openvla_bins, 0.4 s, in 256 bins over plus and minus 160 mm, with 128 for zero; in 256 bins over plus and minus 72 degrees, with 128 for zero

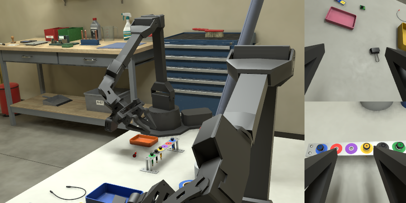R -8 90 1321, 75 64 -19, -46 30 -83, 39. L -66 207 574, -67 47 57, 34 -50 80, 66. Camera 551, -6 -96 -27

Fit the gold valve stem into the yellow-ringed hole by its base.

103 104 151 128 128 128 153 128 128 128 128 128 128 255
